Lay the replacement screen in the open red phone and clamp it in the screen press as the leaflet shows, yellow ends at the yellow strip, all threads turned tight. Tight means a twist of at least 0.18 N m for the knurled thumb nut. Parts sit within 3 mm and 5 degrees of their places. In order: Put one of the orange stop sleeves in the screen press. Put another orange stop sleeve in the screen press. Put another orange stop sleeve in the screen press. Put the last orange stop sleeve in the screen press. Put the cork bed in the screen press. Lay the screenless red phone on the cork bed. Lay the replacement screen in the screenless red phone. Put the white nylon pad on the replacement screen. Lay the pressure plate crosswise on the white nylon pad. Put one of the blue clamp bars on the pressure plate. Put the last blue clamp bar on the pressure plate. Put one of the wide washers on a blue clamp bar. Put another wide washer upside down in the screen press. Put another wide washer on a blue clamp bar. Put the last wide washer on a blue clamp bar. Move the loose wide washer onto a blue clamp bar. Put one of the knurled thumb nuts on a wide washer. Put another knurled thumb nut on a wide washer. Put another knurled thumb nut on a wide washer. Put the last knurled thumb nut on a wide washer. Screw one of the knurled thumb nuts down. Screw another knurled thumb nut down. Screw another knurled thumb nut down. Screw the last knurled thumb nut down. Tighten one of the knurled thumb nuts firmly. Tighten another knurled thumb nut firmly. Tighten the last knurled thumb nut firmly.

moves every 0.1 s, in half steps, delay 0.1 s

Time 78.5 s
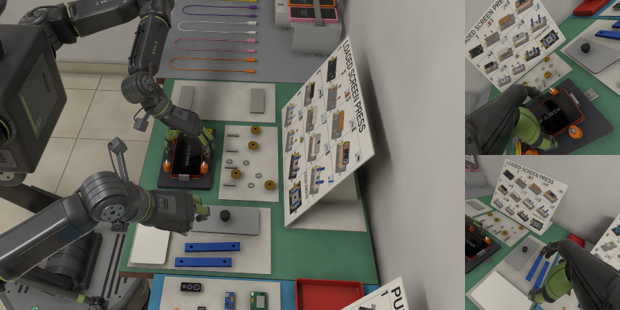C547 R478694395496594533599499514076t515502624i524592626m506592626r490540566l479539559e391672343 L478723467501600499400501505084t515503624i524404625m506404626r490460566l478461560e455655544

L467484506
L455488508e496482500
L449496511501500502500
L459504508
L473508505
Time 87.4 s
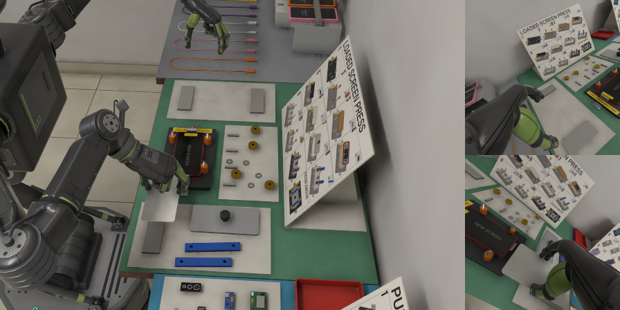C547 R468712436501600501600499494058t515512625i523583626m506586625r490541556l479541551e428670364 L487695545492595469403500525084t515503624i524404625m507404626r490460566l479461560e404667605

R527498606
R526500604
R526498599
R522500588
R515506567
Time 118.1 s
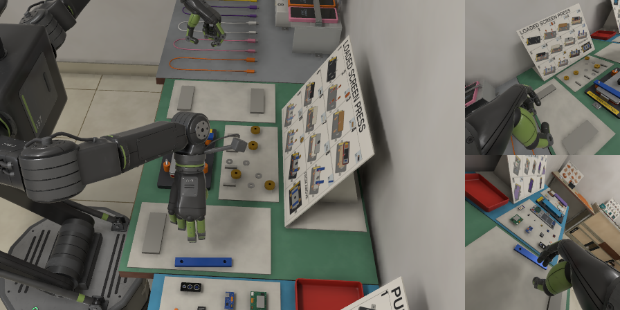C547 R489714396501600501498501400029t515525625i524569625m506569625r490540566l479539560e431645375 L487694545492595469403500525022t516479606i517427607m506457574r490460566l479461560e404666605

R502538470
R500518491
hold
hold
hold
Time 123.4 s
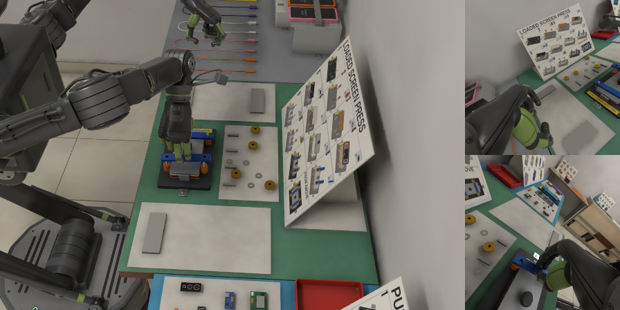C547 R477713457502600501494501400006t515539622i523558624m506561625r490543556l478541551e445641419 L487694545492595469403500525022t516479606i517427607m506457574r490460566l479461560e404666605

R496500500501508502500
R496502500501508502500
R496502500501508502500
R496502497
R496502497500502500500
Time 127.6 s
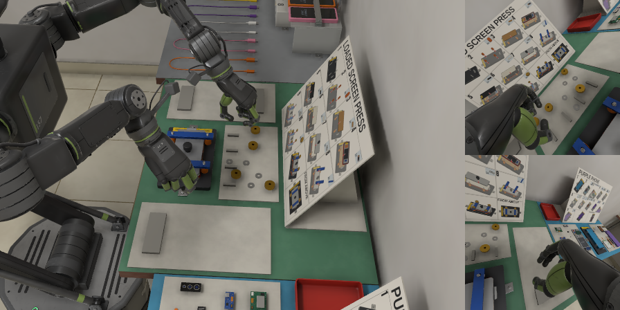C547 R478700424506598520575509435028t515525624i524568625m507568625r490541566l478540559e420638368 L512714480498600495409500540014t517473606i517432607m506457575r490460566l479461560e450657561

R501482429509442491500 L529544423509504495500
R501482429509442491500 L516552462
R500482432509442491500 L506544490501500497500e506520481
R500482436509442491500 L501520502
R500482441507446492500
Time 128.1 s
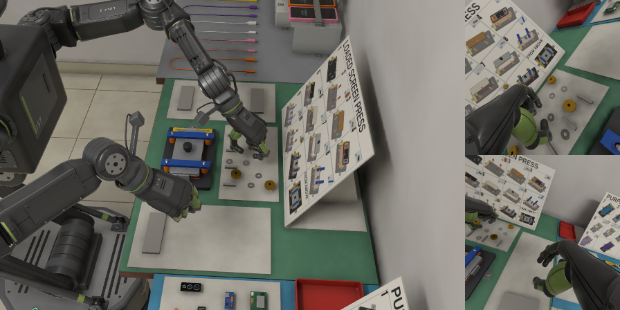C547 R478695402499595531599504491028t515525624i524568625m507568625r490541566l478540559e391658345 L518726466500600501410499543014t517473606i517432607m506457575r490460566l479461560e457663541

R501486447505456493500
R500490466503470494500
R498496488
hold
R497496504500500500500
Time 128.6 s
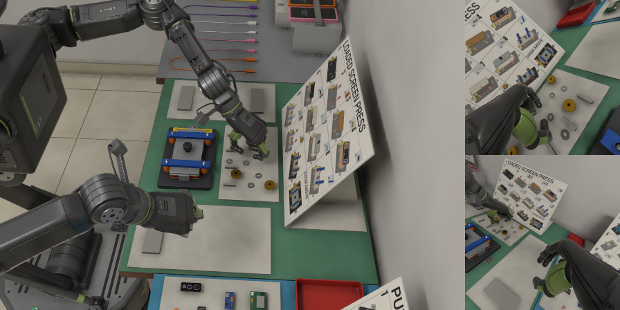C547 R478694394495594533599500514028t515525624i524568625m507568625r490541566l478540559e388662343 L518726466500600501410500543014t517473606i517432607m506457575r490460566l479461560e457663542

hold
R498498501
hold
hold
R498498505 L497496504
hold
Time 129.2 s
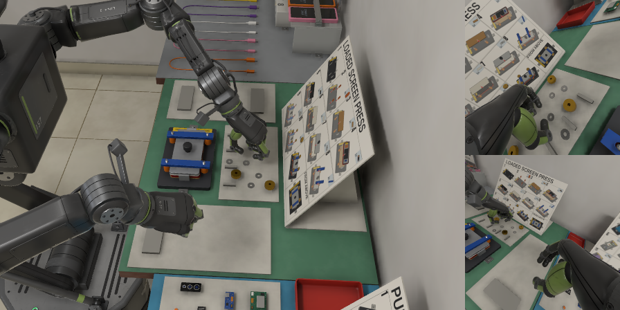C547 R478694394495594534599500514028t515525624i524568625m507568625r490541566l478540559e388662343 L518726466500600501410500543014t517473606i517432607m506457575r490460566l479461560e457663542

hold
L499498503
hold
L498502501
L496516500
L496530500
L496532500
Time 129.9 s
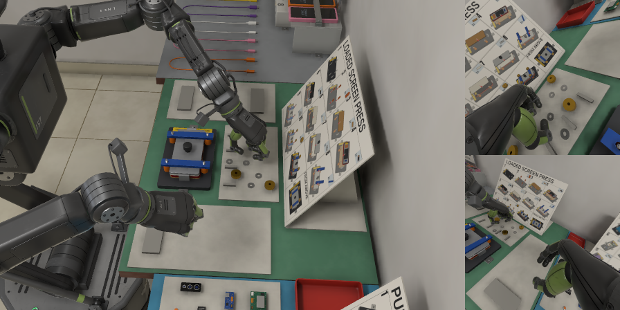C547 R478694395495594534599500514028t515525624i524568625m507568625r490541566l478540559e388662343 L517728466500600501410500543014t517473606i517432607m506457575r490460566l479461560e457664542

L498524501
L498512501
hold
hold
Lt500495501i500504501
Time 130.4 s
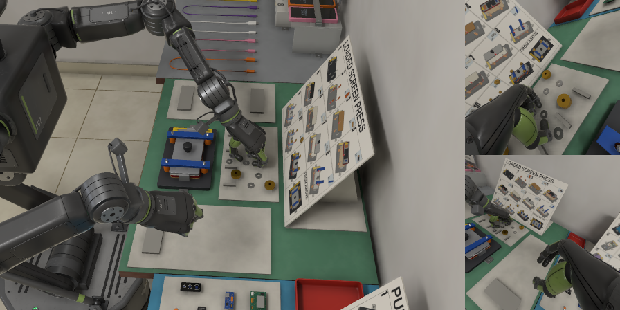C547 R478694395495594534599500514028t515525624i524568625m507568625r490541566l478540559e388662343 L517733466500600501410500543014t517473606i517433607m506457575r490460566l479461560e457667541

hold
Lt500496500i500504501
Li501505500
L496502505500502500500t500499500
Lt500503500i500505500
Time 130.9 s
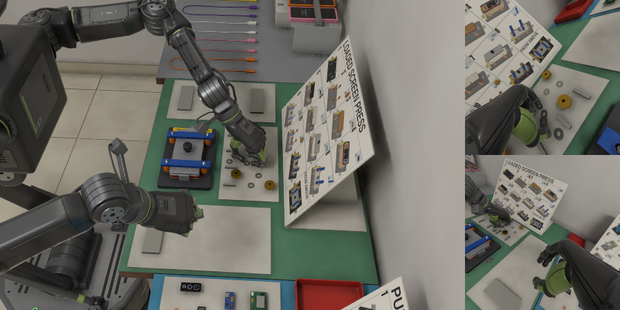C547 R478694395495594534599500514028t515525624i524568625m507568625r490541566l478540559e388662343 L517733466500600501410500543006t517468606i518437608m506457575r490460566l479461560e457667541

Lt500504500i500505500
hold
Li500505500
Li500505500
hold
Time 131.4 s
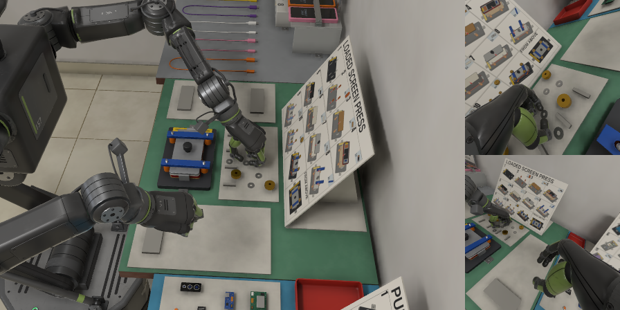C547 R478694395495594534599500514028t515525624i524568625m507568625r490541566l478540559e388662343 L517733466500600500410500544008t517472606i518442608m506457575r490460566l479461560e457667542

L496502502i500505500
Li500505500
hold
Lt500498499i500501499m500500499r500500499
Lt501495498i501503497m500500497r500500497l500499498
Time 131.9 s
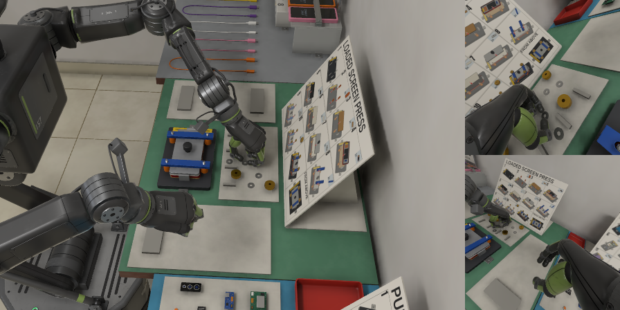C547 R478694395495594534599500514028t515525624i524568625m507568625r490541566l478540559e388662343 L517733466501600500410500544006t517472607i519445608m506457574r490460566l479461560e457667541

Ll501500497
Li501504498m500500497r500500497l501500497
Lt500498499m500500497r500500497l501500497
Lm500500497r500500497
hold
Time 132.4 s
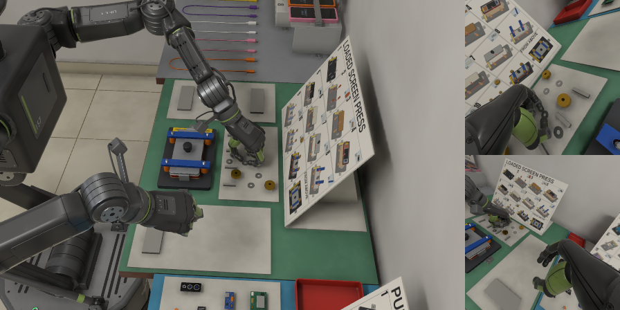C547 R478694395495594534599500514028t515525624i524568625m507568625r490541566l478540559e388662343 L517733466500600500410500544005t517470607i519443608m506457570r490460562l479461556e457667542

L499498503t500498498m500500497r500500497l500499498
L499490503
L499482503
L496476502m500499498r500499499l500499499
L496472502
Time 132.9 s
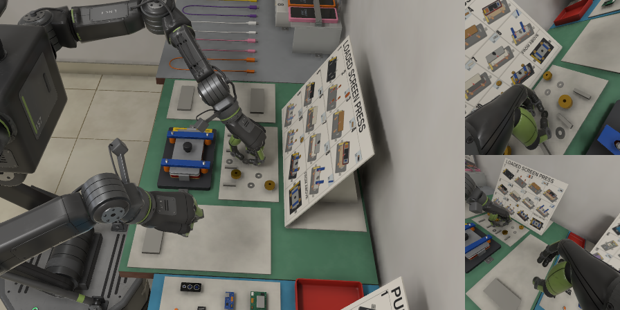C547 R478694395495594534599500514028t515525624i524568625m507568625r490541566l478540559e388662343 L517731466500600501410500544005t517470607i519443608m506457566r490460559l479460553e457666542

L499468503t500499499r500499499e497480499
L499474503t500500499i500504498r499499500
L498486501m500500502r499499501l500500501
hold
Lr500500502l500501502
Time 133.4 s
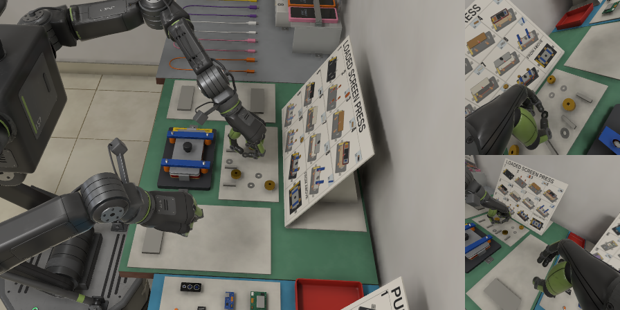C547 R478694395495594534599500514028t515525624i524568625m507568625r490541566l478540559e388662343 L517725466500600501410500544006t517471607i518444608m506456566r490459559l478459553e457662542

hold
L498486501
L498464501
L486450508
L463456515
L435472526e484468543
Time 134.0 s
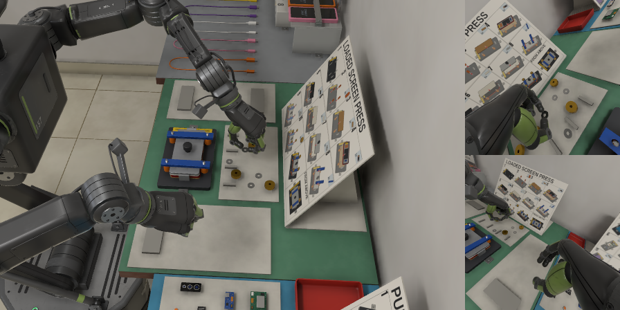C547 R478694395495594534599500514028t515525624i524568625m507568625r490541566l478540559e388662343 L515718467500600500410500544006t517471607i518444608m506456567r490459560l478460555e455658545

L406488537e478470560
L389498543e473478564
L385502544e471482561
L382504543t500498499i501504498m500500501
L385504544r500500499l501500499
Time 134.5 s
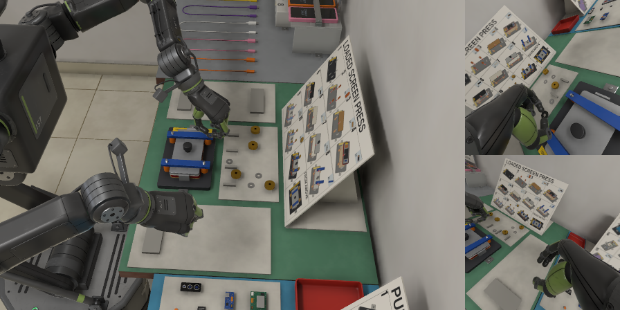C547 R478694395495594534599500514028t515525624i524568625m507568625r490541566l478540559e388662343 L488716477501600500410501544006t517471607i518444608m506456567r490459560l478460555e448652563

L400510538t500497499i501505498m500500499
L428522527t500497498i501506497r500499498l500499498
L457524516m500500498
L481512508i501505497
Lt500499498i501504498l501500500
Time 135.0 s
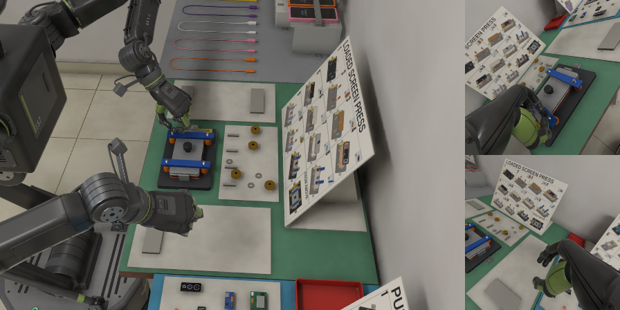C547 R478694395495594534599500514028t515525624i524568625m507568625r490541566l478540559e388662343 L469720484501600500410501544005t517470607i519444609m506456566r490458559l478459553e445654570

Lm500500501r500500501l501501501
Lm500500502
Lr500501501l500500501
L499502503
L499504503e500494496
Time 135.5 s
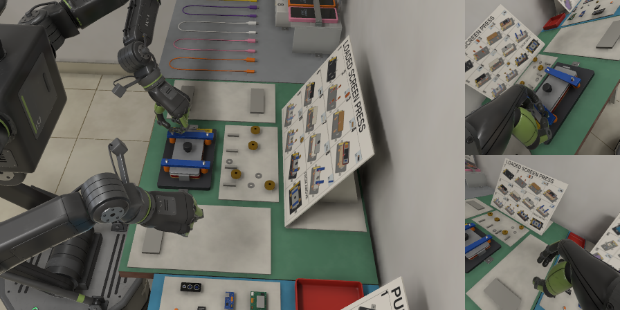C547 R478694395495594534599500514028t515525624i524568625m507568625r490541566l478540559e388662343 L468720484500600500410500544006t517470606i519443609m506456567r490458559l479460554e445654570

L498504501e501496497
L498502501
L497504504
L499506503
L498508501
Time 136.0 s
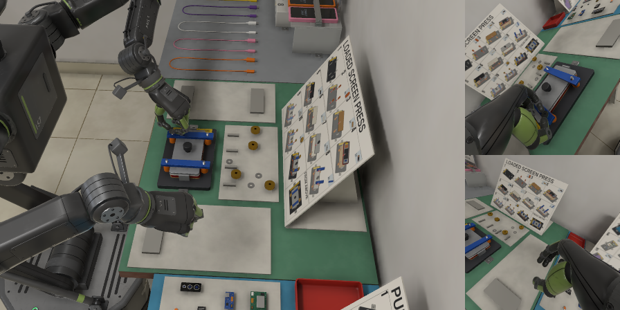C547 R478694395495594534599500514028t515525624i524568625m507568625r490541566l478540559e388662343 L468722484500600500410500544006t517470606i519443609m506456567r490459560l478459554e445654570

L498506501
hold
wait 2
Rt500499501i500502501
Rt500492502i499511502m499492494
Rt500479502i497524502m498481478
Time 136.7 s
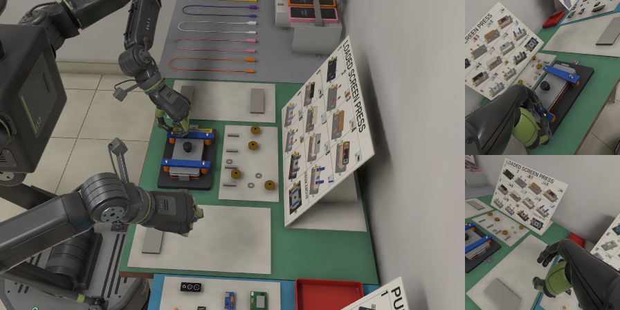C547 R478694395495594534599500514029t515525624i524569625m507568625r490541566l478540559e388662343 L468723484500600500410500544006t517470606i519444609m506456567r490459560l478459554e445655569

Rt500469499i495530499m499479463
Rt500473497i495525496m501487461
Rt500483497i494513496
Rt500492498i496505498m501497490
Rm500499494
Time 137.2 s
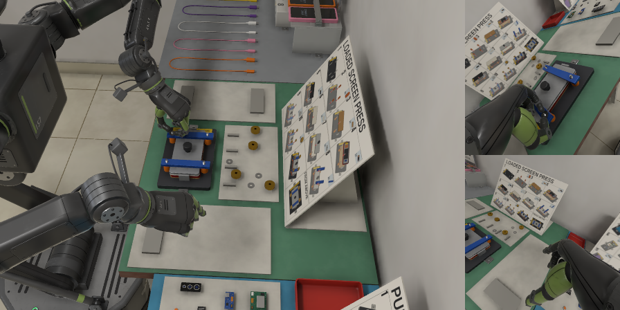C547 R478694395495594534599500514068t515491624i517602625m506545580r490541566l478540559e388662343 L468723484500600500410500544006t517470606i519444609m506456567r490459560l478459554e445655569

Rm500499496
Rt500511501i500488501 Lt500499500i500502499
Ri500489501 Lt499500500i500501500
Rt500513500i500488499 Lt500503500i500498500
Rt500510496i500488488 Lt500505500i500495500
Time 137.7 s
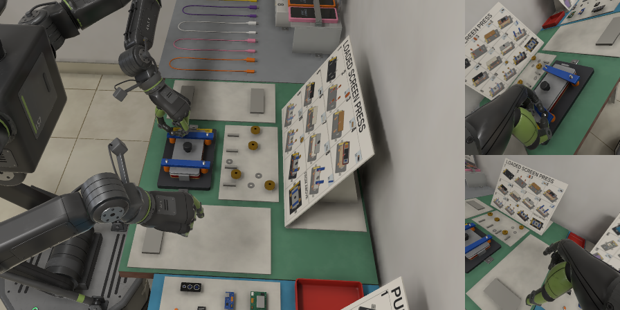C547 R478694395495594534599500514058t515497624i515595625m506543574r490541566l478540559e388662343 L468723484500600500410500544006t517470607i519444609m506456567r490459560l478459554e445655569

Rt500512490i501486483 Lt500506500i499488500m500500502r500500502l500500501
Rt501512483i501489485 Lt500501500i499490499m500501504r500501503l501501503
Rt501510486i501490493 Li499493499m500501505r500501505l501501504
Rt501511492i501490499 Lt500498500i499498499m500500504r500501503l501501503
Rt500510498i500495500 Li499500500m500500503r500500502l500500502
